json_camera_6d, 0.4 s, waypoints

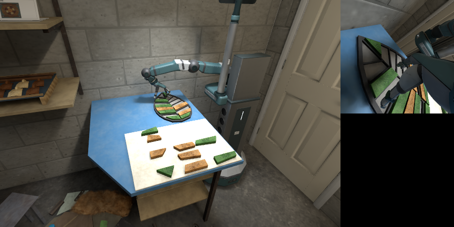R -71 -140 1409, 2 90 43, 95 -16 28, 96, tips 15 -13 122, 21 103 125, 4 107 125. Base. Camera 711, 2 -84 -54
{"arm": {"position": [-0.071, -0.140, 1.409], "rotation": [-0.318, -0.398, 0.860, 0.948, -0.156, 0.278], "gripper": 0.096, "thumb": [0.015, -0.013, 0.122], "index": [0.021, 0.103, 0.125], "middle": [0.004, 0.107, 0.125]}, "base": [0.000, 0.000, 0.000]}

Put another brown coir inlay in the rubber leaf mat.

{"arm": {"position": [-0.070, -0.140, 1.409], "rotation": [-0.313, -0.400, 0.861, 0.950, -0.145, 0.278], "gripper": 0.096, "thumb": [0.016, -0.014, 0.123], "index": [0.022, 0.107, 0.124], "middle": [0.004, 0.107, 0.125]}, "base": [-0.068, 0.000, 0.000]}
